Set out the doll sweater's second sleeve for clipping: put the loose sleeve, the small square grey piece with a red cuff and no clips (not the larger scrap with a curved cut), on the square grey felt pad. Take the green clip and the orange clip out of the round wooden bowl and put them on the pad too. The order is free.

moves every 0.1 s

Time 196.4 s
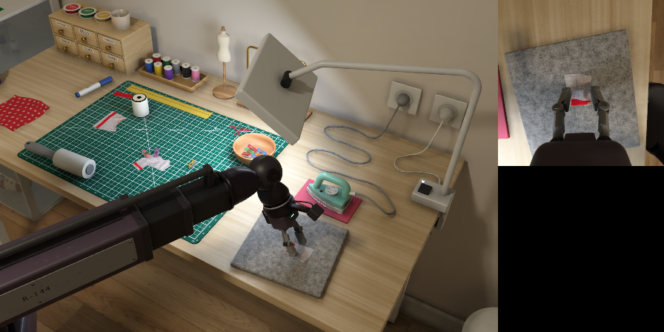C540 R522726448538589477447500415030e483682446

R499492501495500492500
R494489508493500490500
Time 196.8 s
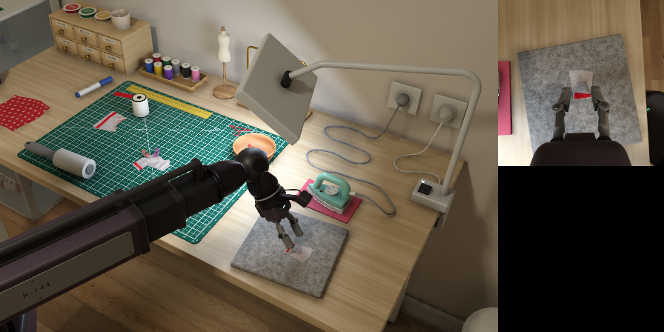C540 R519722453550581469447500415030e475682452

R475494537497500495500
R473497540
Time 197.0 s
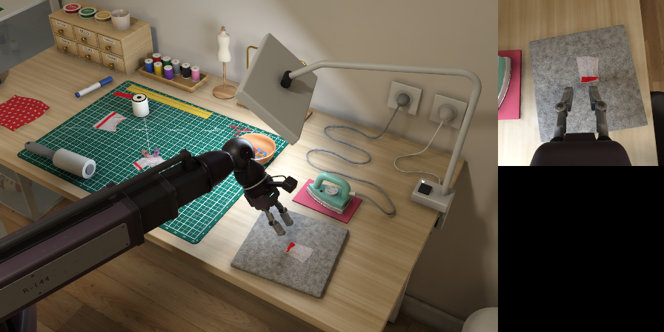C540 R513720461553578467447500415019e469682460

R472498542499500498500
R472498543
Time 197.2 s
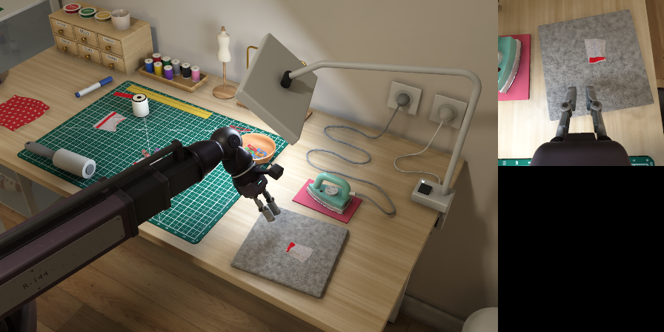C540 R507720470554577466447500415013e464682468

R474499545
R479499547500500500500
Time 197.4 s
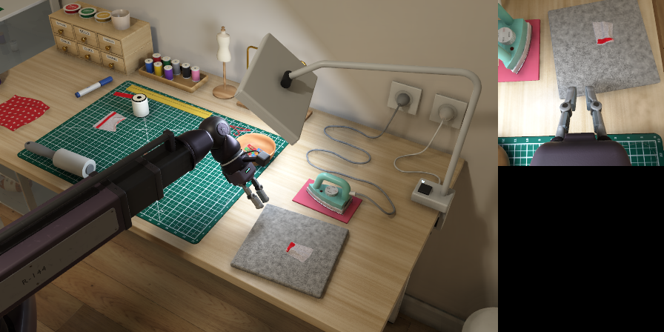C540 R501719479555576466447500415013e459682477

R483499549
R486500550500500500500
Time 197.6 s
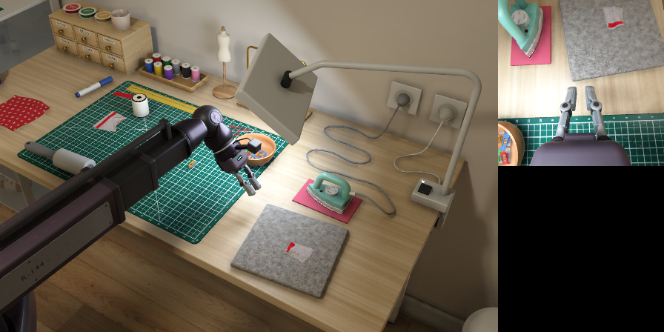C540 R497719490555576466447500415013e456682487

R490501551
R494501551
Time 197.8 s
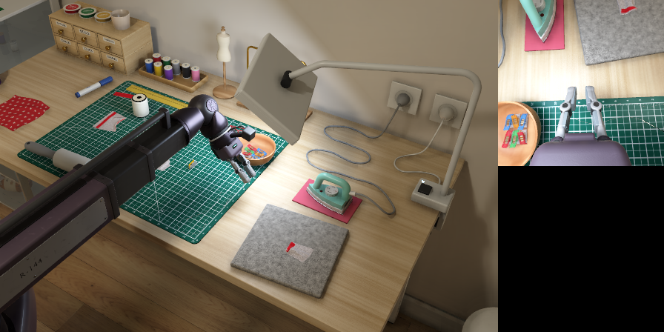C540 R494719501555576466447500415013e454682497

R497501551
R499501552
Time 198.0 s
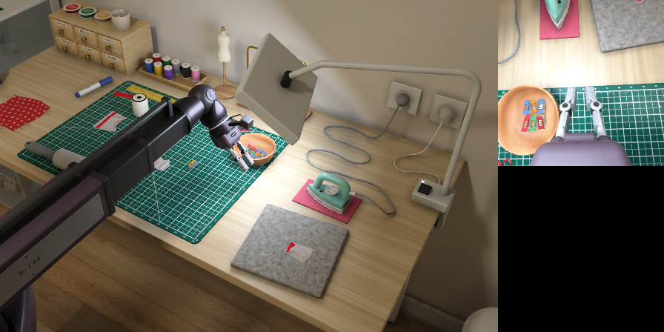C540 R494719513555576466447500415013e454682508

R500501552
R500500548
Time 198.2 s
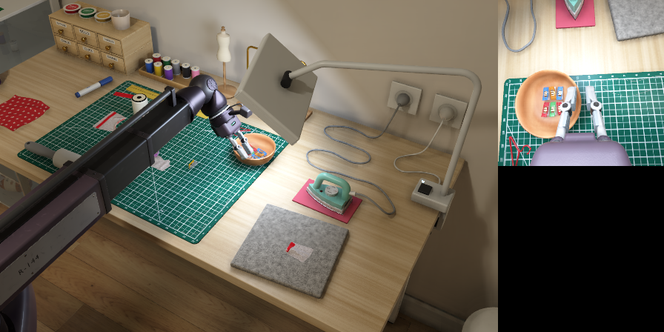C540 R493719524555576466447500415013e455682519

R500500541
R500500530
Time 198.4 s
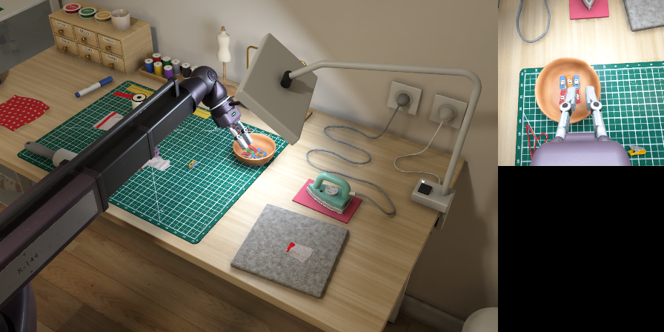C540 R493719534555576466447500415013e455682528

R501500517
R502500507
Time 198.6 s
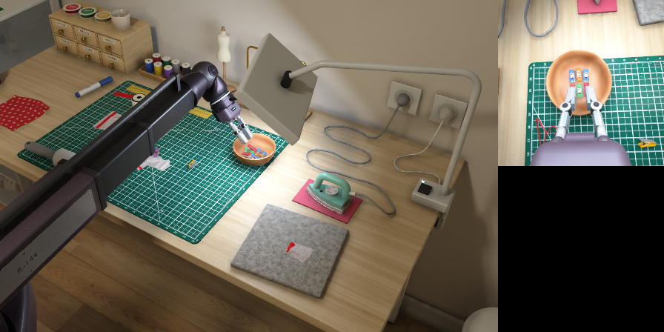C540 R493719538555576466447500415013e456682532

R503500502
R503500500
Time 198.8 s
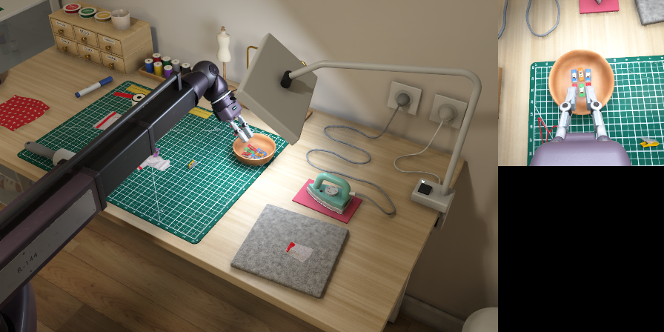C540 R494719539555576466447500415013e456682533

R503500498
hold
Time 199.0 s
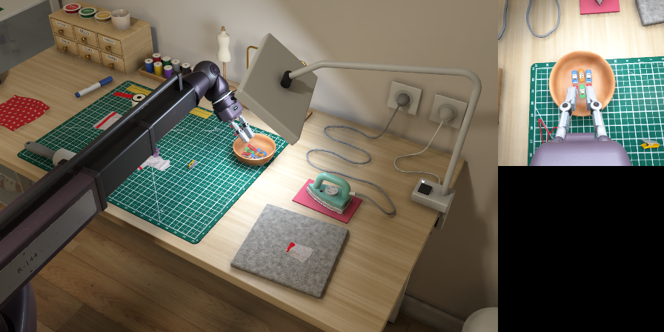C540 R494719538555576466447500415013e457682533

R501500499
R501500500
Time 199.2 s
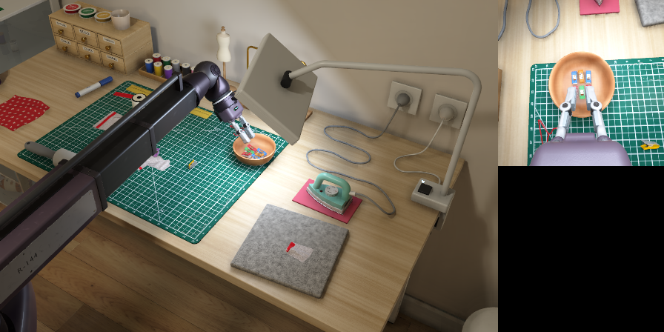C540 R495719538555576466447500415013e457682532

hold
hold
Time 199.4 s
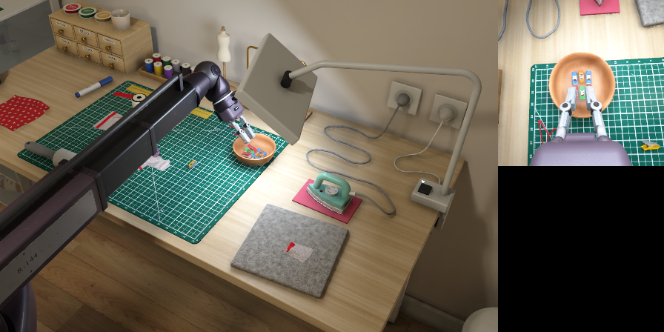C540 R495719538555576466447500415013e457682532

R508503495502499503500
R516507490504497506500
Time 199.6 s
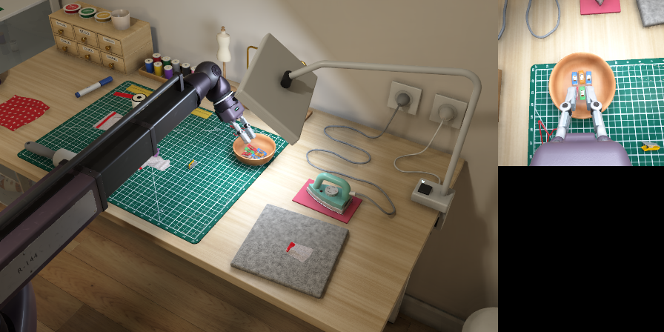C540 R496720537554577467448500415013e459682531

R519509488505497508500
R517510489505497509500
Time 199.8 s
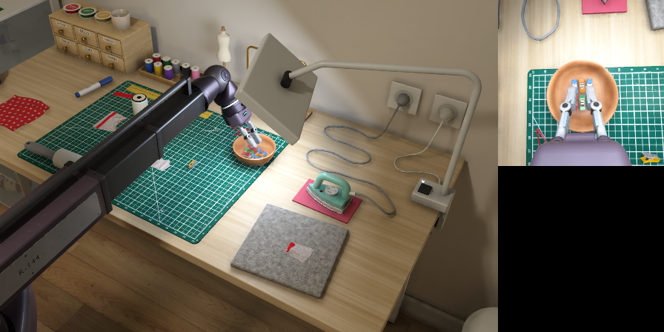C540 R500722535550582471450500414013e464682527

R514511492506498511500
R510511495507499512500
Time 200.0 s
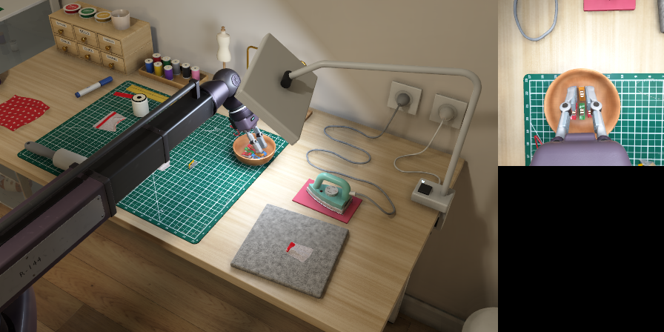C540 R504724533544587476451500413013e470682523

R505510498507500511500
R502507499505500510500
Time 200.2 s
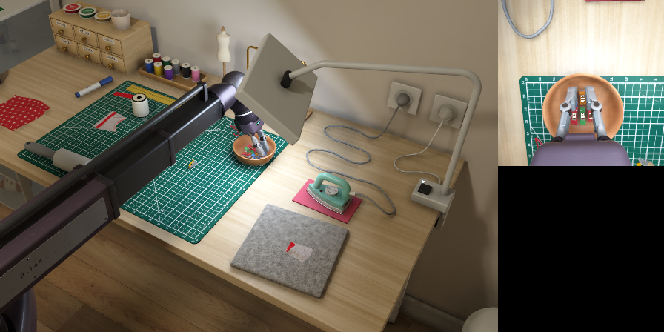C540 R505727532536591480451500413013e474682521

R499505500503500507500
R498503500503500504500
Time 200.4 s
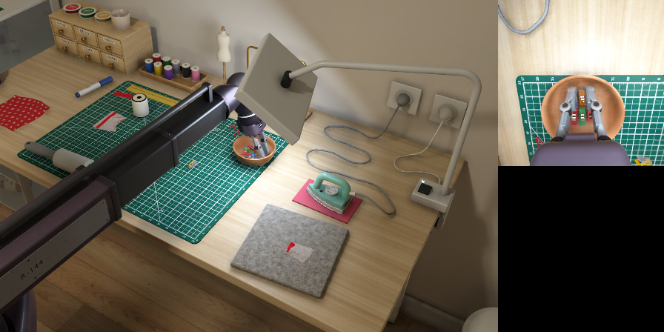C540 R505728532530594483451500413013e476682520

R498501500
R499500501500500501500
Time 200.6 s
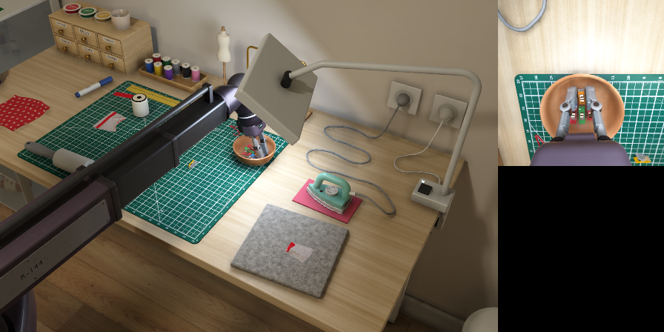C540 R504728532529594484451501413013e476682519

hold
R500500500500500500487
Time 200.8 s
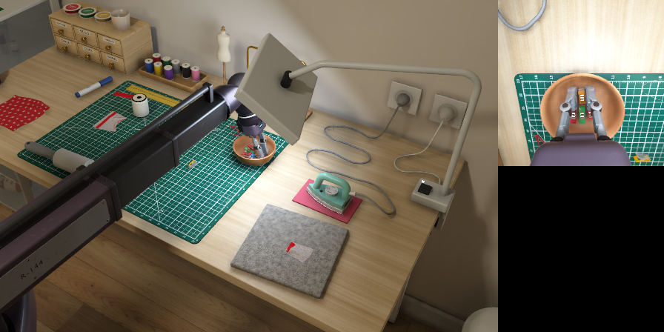C540 R504728532529594484451500413013e477682520

hold
hold
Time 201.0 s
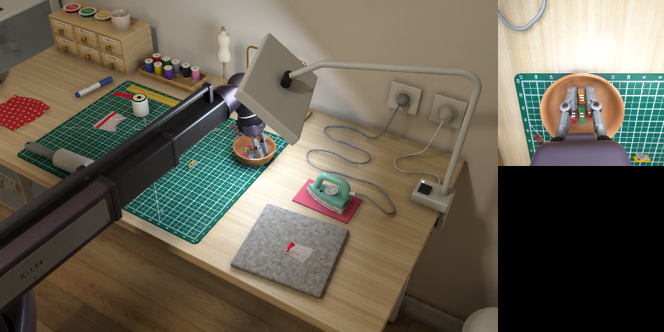C540 R504728532529594484451500413013e477682519

hold
hold
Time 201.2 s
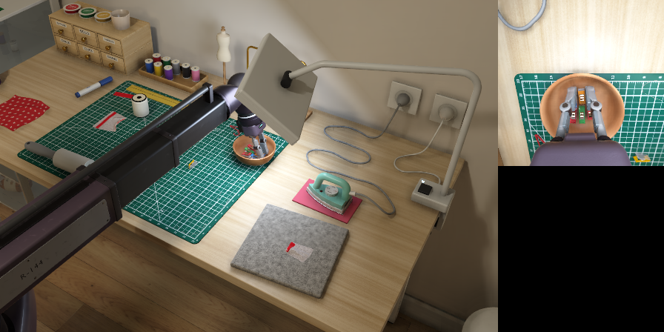C540 R504728532529594484451500413013e477682519

hold
hold
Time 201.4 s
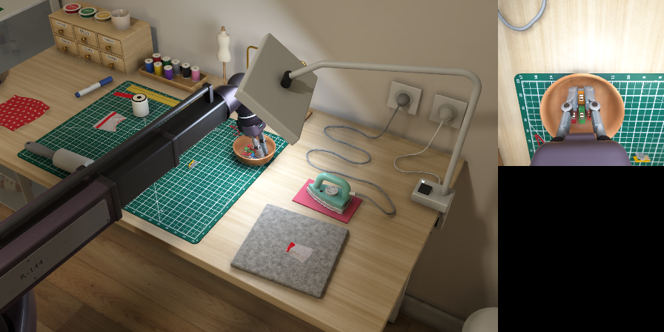C540 R504728532529594484451500413009e477682519

hold
R500499501498500497500
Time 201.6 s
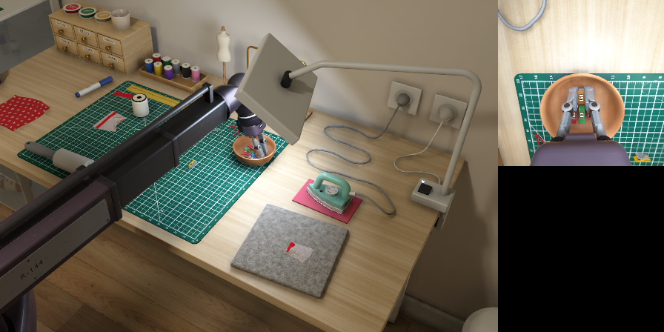C540 R504728532529594484451500413009e477682519

R499495501496500493500
R497491502494500489500
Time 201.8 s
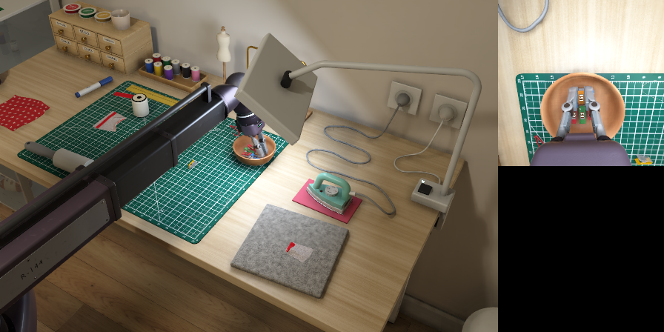C540 R504727533533592482451500413009e474682521

R497488501492500487500
R497487501492500486500
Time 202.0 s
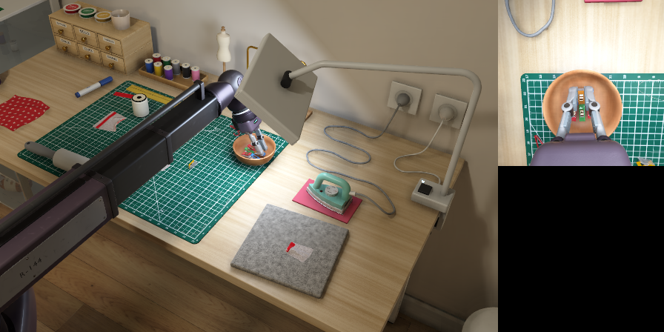C540 R503725533542588477451500413009e470682523

R497486500492500486500
R498486498493500487500
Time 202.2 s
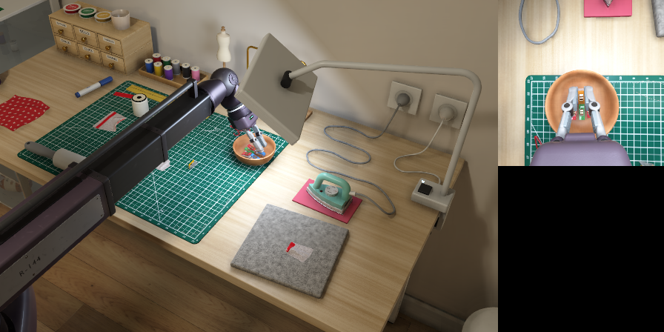C540 R503722533551581472451500413009e466682525

R498487496494500489500
R499490496496500493500
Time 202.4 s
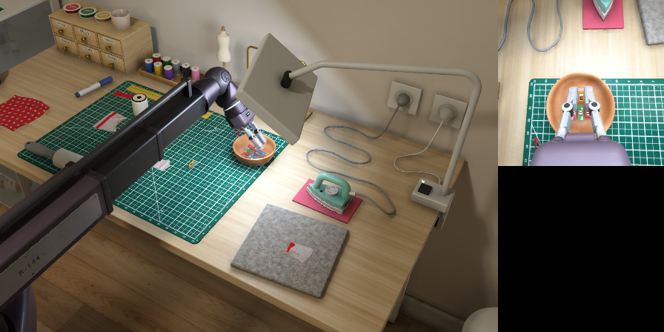C540 R502719532558575468451500413009e462682526

hold
hold
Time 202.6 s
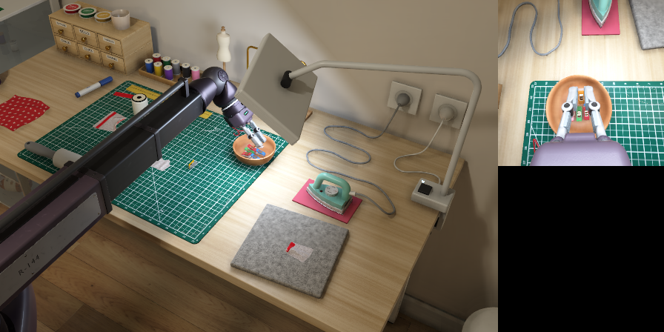C540 R502718532560573467452500413009e461682526

hold
R500498500500500500500
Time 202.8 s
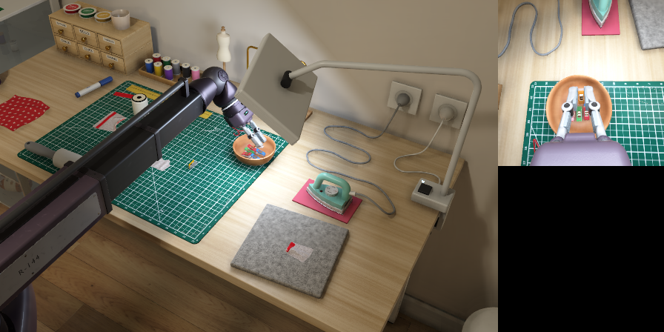C540 R502718532560573467451500413009e461682526

R500494500e500494500
R500492500e500492500
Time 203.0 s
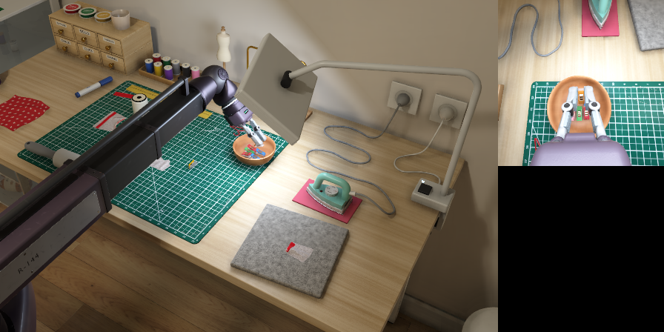C540 R502716532560573467451500413009e461681526

R500494500e500494500
hold
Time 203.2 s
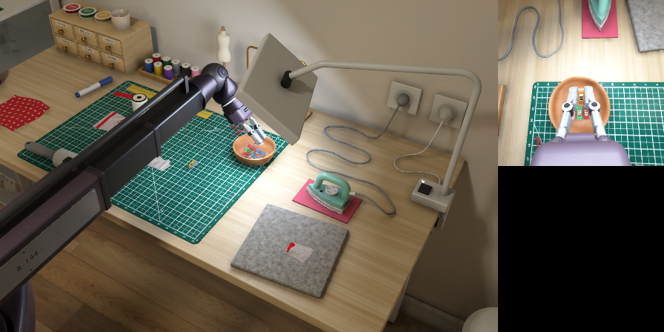C540 R502715532560573467451500413009e461680526

hold
R497501486
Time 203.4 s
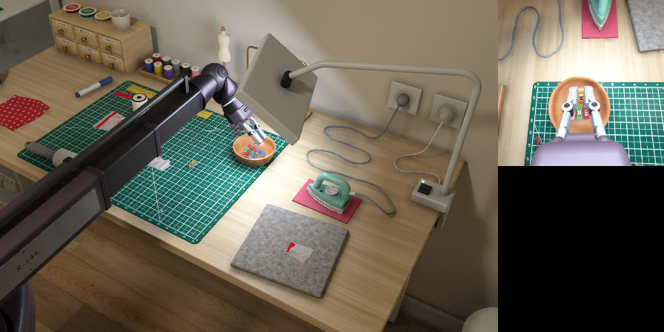C540 R502715531560573467451500413009e461680526

R493501472
R490500460499500501500
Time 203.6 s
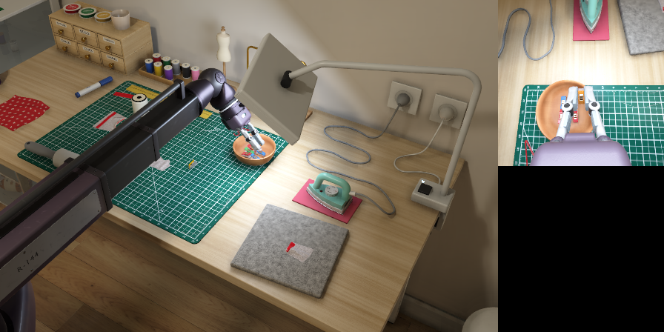C540 R500716524560573467452500413009e460680520

R489500455
R489500452499501501500
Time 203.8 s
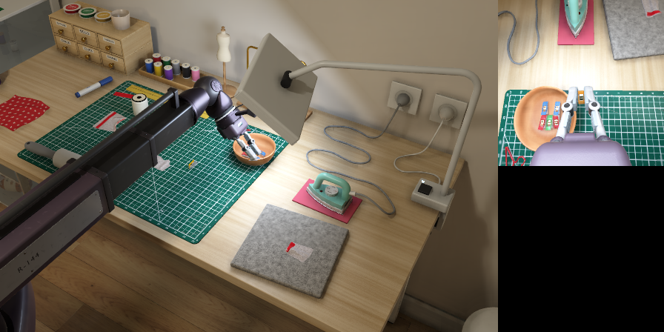C540 R498716513559573466451499413009e457680511

R489501451500501501500
R492502450500501502500
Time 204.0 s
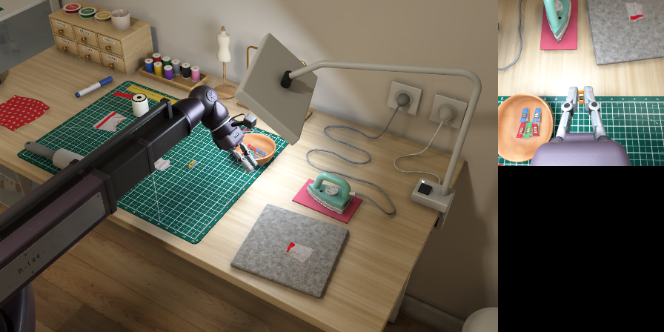C540 R496716502558574466451498413009e455680500

R496502450500501502500
R502503451501501503500
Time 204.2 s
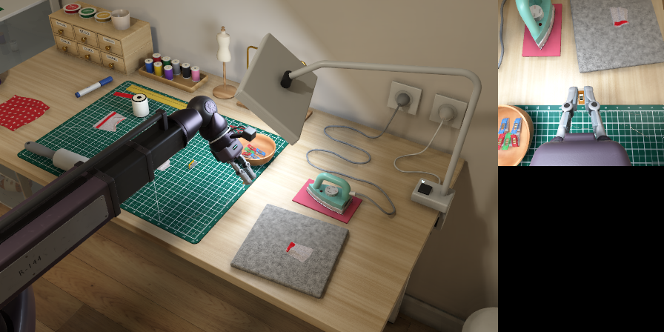C540 R495716491556575466450498413009e454680490

R509504452502501503500
R518506455503502504500
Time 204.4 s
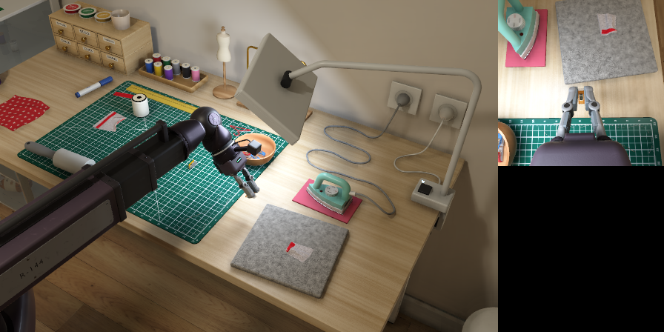C540 R498717481554578467450498414009e456680479

R524507459504502505500
R527508464505502506500
